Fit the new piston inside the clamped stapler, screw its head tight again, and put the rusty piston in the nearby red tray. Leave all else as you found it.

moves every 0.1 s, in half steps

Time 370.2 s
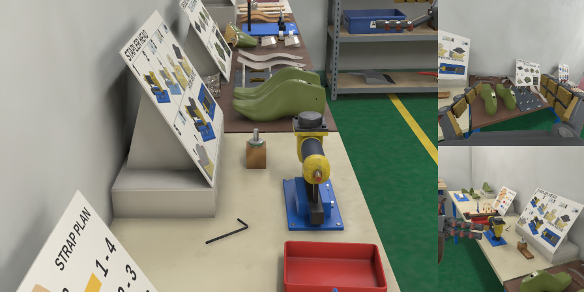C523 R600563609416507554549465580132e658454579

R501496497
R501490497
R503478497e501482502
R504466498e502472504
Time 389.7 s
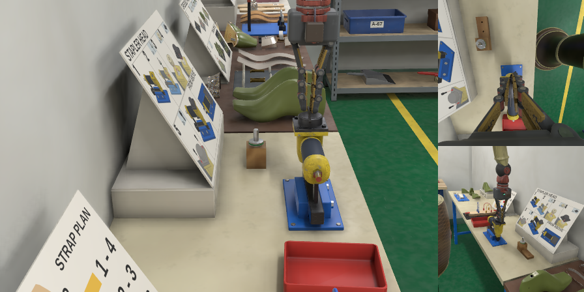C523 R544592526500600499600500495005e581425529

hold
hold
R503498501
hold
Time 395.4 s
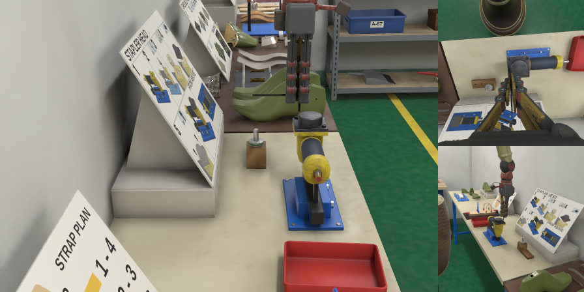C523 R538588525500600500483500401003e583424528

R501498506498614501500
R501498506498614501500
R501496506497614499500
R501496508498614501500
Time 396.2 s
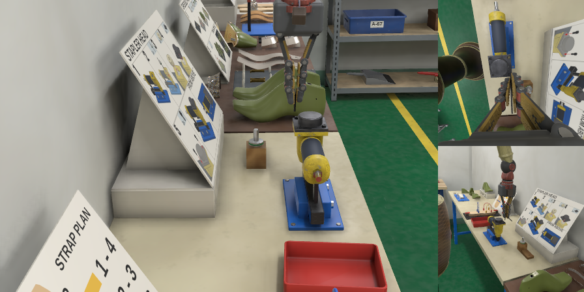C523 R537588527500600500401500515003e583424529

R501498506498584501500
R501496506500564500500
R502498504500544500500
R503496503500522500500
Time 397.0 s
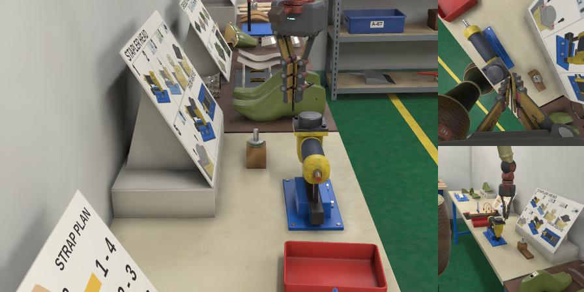C523 R537588527500600500416500554003e583424529

hold
hold
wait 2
R509500496
R516502493
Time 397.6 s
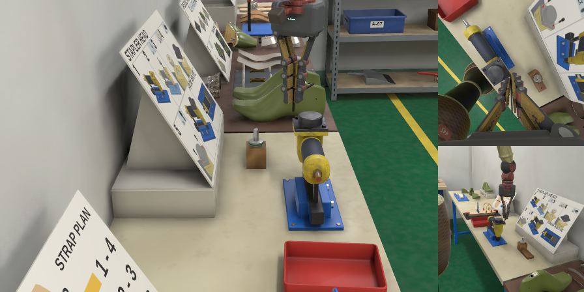C523 R538589527500600500416500554003e583425529

R515506493
R507504497
R503504501
hold
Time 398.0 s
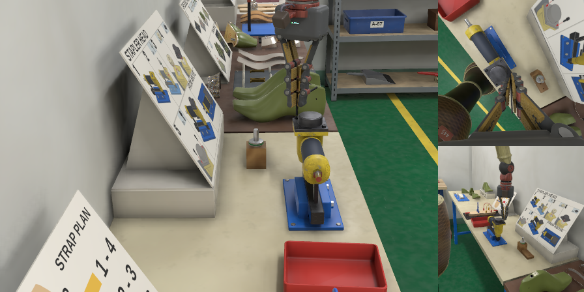C523 R539590526500600500416500554003e582425528

hold
hold
hold
R503500501
R501506502
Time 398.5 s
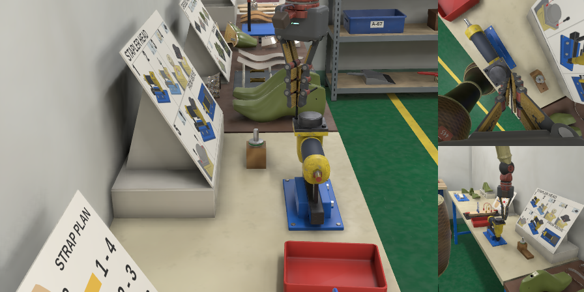C523 R539590526500600500416500554003e582425528

hold
hold
hold
R501498502500490500500
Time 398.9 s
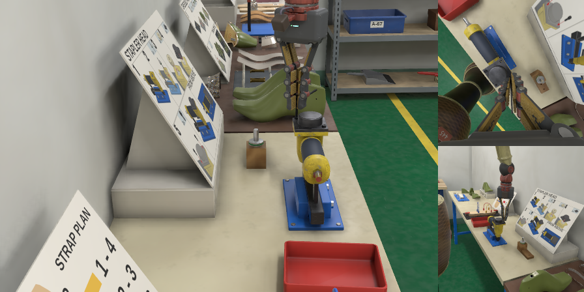C523 R539591526500600500416500554003e581426528

R501498502500478500500
R501498502500470500500
R501498502499468503500
R501498502501462502500
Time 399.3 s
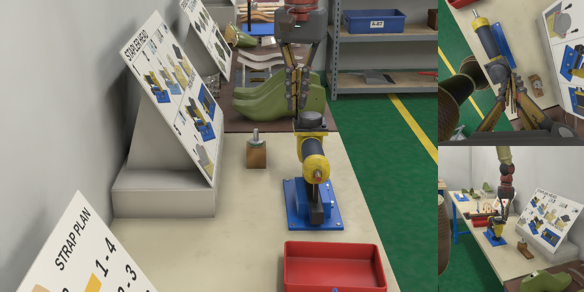C523 R539591526500600500406500535003e581426529

R501498502501450502500
R499498503502422499500
R498498501500394500500
R498498501500380500500
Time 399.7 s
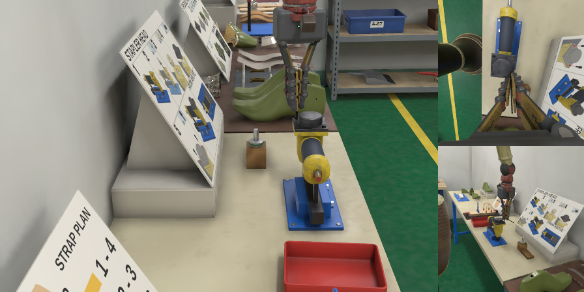C523 R538591526500600500402500478003e581427529

R497498499501376502500
R497498499503374501500
R499498498503374501500
R499496498502374499500
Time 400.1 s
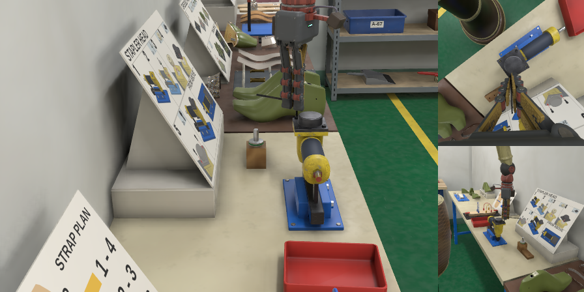C523 R537591525500600500453500412003e581427528

R501496497500374500500
R501496497502374499500
R503496497503376501500
R503496497503376501500
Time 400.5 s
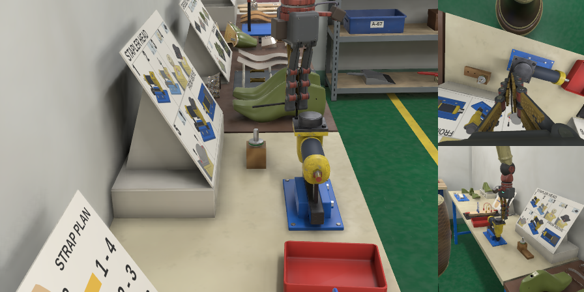C523 R537591524500600501537501407003e581427527

R505496498500374500500
R506496499500374500500
R506496499502374499500
R506496499503374501500
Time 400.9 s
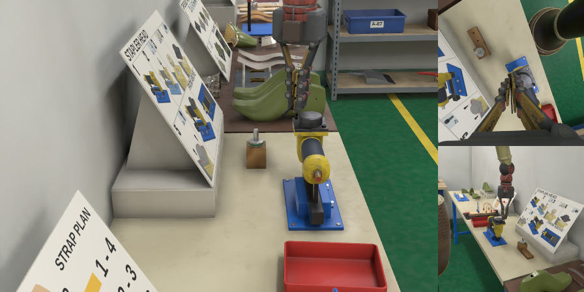C523 R538591524500600500595500468003e582427527

R507496501503374501500
R508496503503376501500
R506496504502376499500
R506496504502374499500
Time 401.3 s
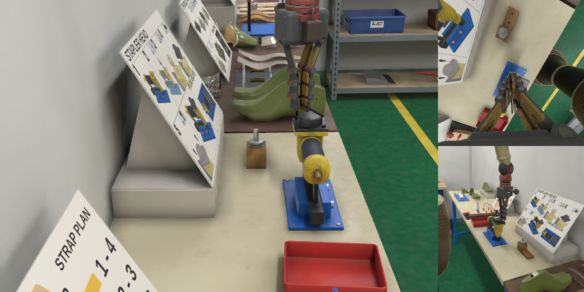C523 R539591524500600500586499550003e582427527

R505496506502374499500
R505496506501374502500
R505496506501382502500
R502492505501422502500
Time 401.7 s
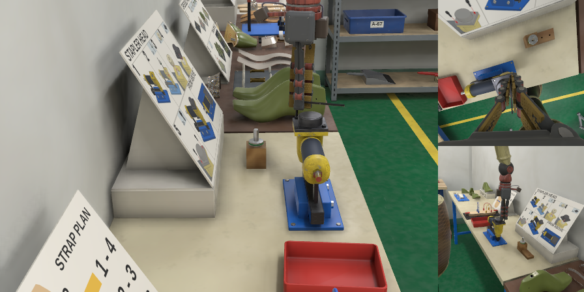C523 R539591524500600500521500598003e583427528

R502486504501476502500
R500486500500544500500
R501492497500594500500
R501498497499622498500
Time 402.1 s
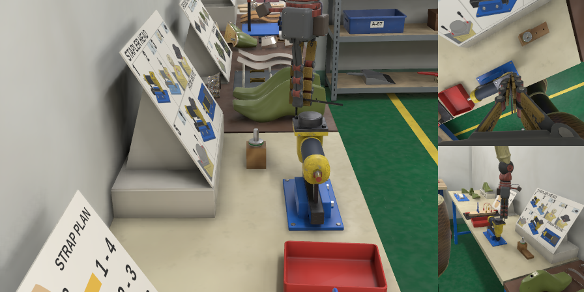C523 R539590524500600500554500584003e584426527

R499498498498628501500
R497496499498628501500
R500498500498628501500
R498496501498628501500
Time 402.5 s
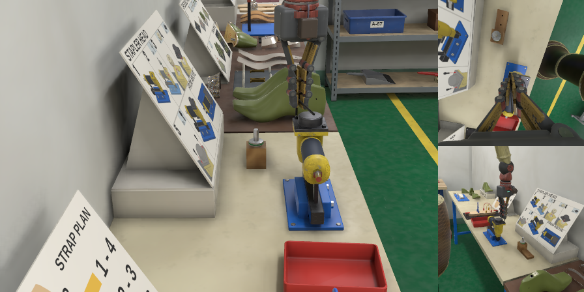C523 R538590524500600501599500511003e584426527

R496496502498628501500
R495496502497628499500
R497498503497630499500
R501498506497630499500
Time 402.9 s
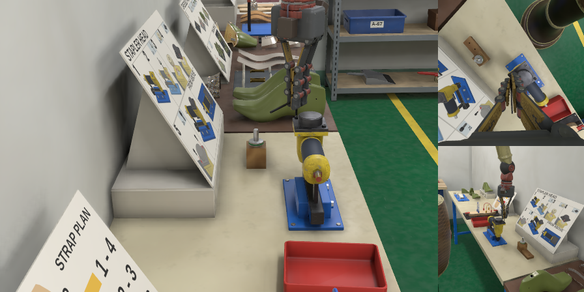C523 R537590524501600500572500430003e583427527

R501496506498628501500
R501496508498628501500
R501496508498630501500
R501496508498630501500
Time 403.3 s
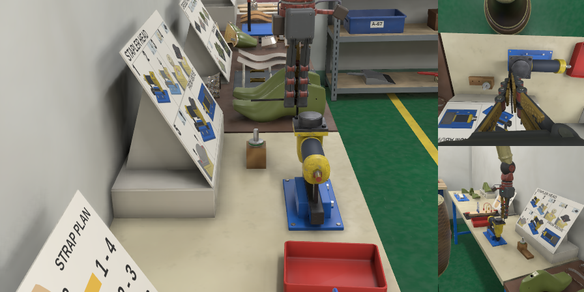C523 R537590525501600500491500400003e584427528

R501496506498628501500
R505496506498628501500
R507498506498628501500
R509498505498630501500
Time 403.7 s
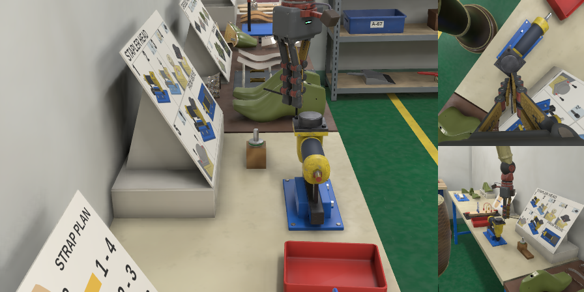C523 R537590526500600500418500443003e584427529

R508498503497630499500
R507496501497628499500
R507496501498628501500
R507496501498628501500
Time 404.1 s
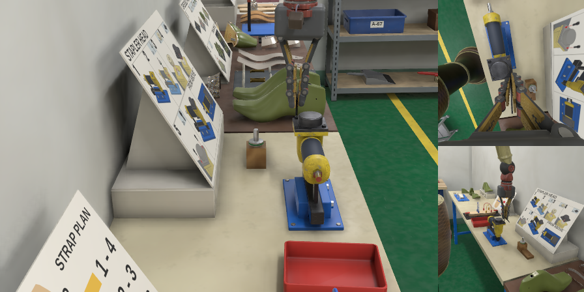C523 R539590526500600500404500528003e584427529

R506496499498622501500
R504496500498580501500
R504498500500534500500
hold
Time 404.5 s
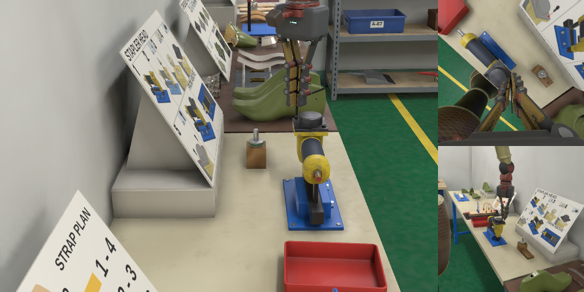C523 R539590526500600500427500569003e585426529

hold
hold
R502502504
R502506504
R502506504
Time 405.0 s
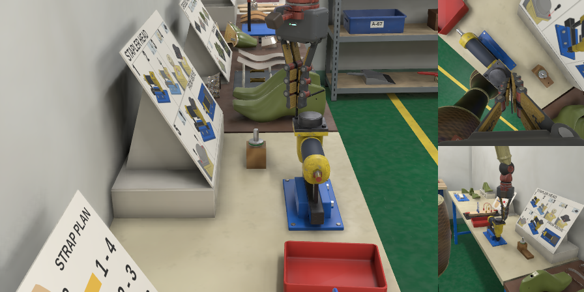C523 R539591526500600500427500569003e584427529

hold
hold
hold
R499496503501452502500
R499496503501402502500
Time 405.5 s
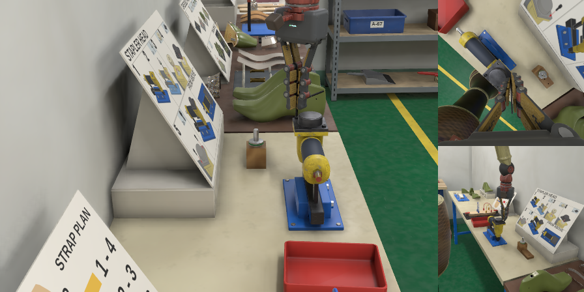C523 R539591526500600500421500561003e584427529

R497496503503374501500
R497496503502372499500
R496496502502372499500
R496496502500372500500
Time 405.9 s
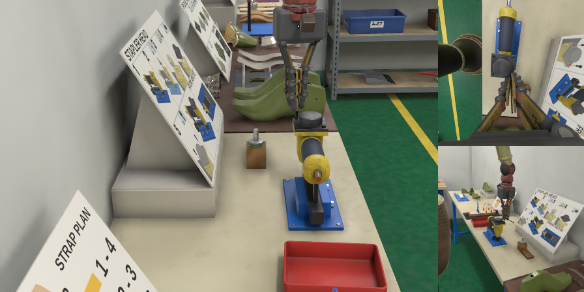C523 R538591526501600500402501479003e584428529

R498496501501372502500
R499496498501370502500
R499496498503370501500
R501496497503370501500
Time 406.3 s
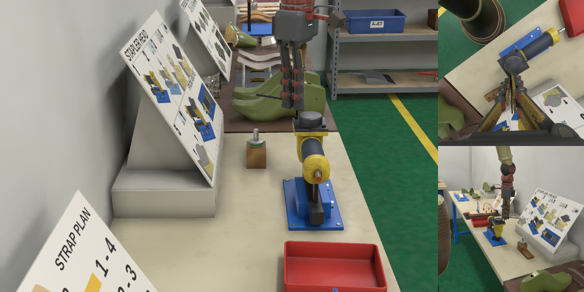C523 R537591525500600500455500411003e584428528

R501496497503372501500
R503496497503372501500
R504496498502372499500
R504496498502372499500
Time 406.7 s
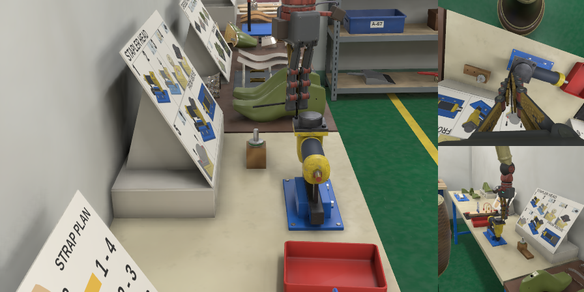C523 R537591524500600500540500409003e584428528

R506496499502372499500
R506496499503370501500
R507496501503370501500
R507496501503372501500
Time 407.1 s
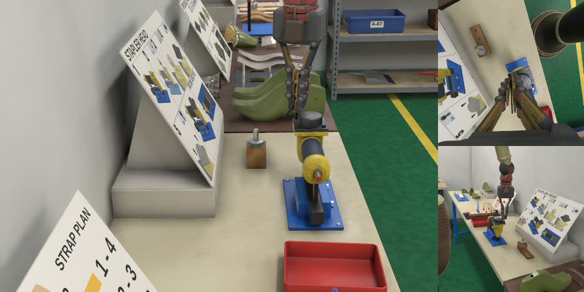C523 R538591523500600500596500474003e585428527

R508496503502372499500
R506496504503372501500
R507496506503370501500
R505496506503370501500
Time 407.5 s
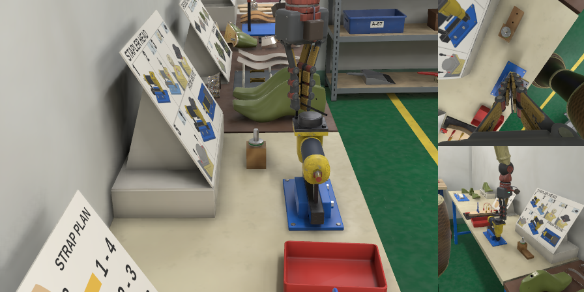C523 R539591524500600500582500558003e585428527

R505496506503372501500
R503494507503380501500
R502490505503420501500
R502486504503474501500
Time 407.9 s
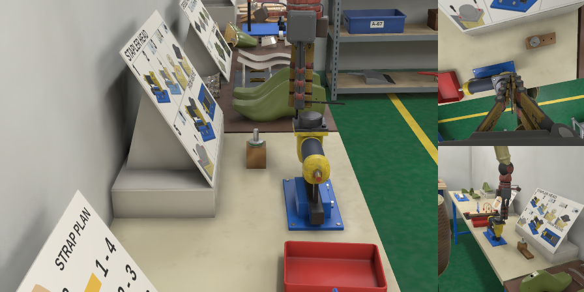C523 R539591525500600500518500598003e586427528

R500488500500544500500
R502492499498596501500
R501496497497622499500
R499496498498628501500
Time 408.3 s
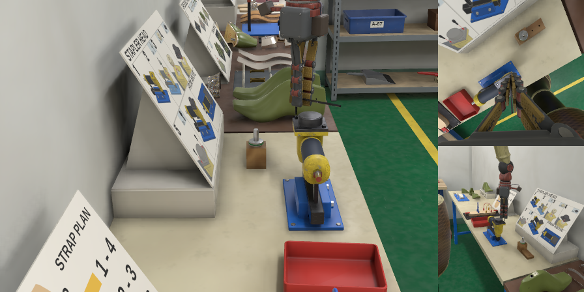C523 R539589524500600500564500577003e587427528

R497498499498628501500
R497498499498628501500
R498496501497628499500
R496496502497628499500
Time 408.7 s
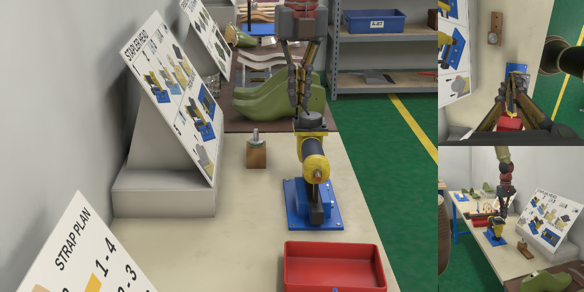C523 R538590524500600501600500500003e586427527

R495496504498628501500
R498498505498630501500
R498496505498630501500
R501496506498630501500
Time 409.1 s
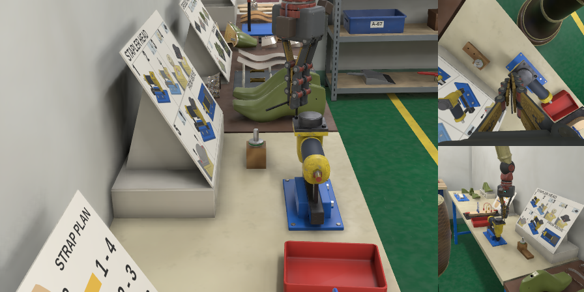C523 R537590524500600500563500422003e586428528

R501496506498628501500
R501496508497628499500
R501496508497628499500
R503498507498630501500
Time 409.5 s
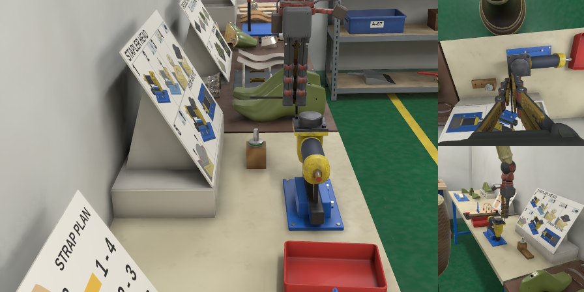C523 R537589525501600500480500402003e586428528

R507498506498630501500
R509496505498628501500
R509496505498628501500
R506498504498628501500
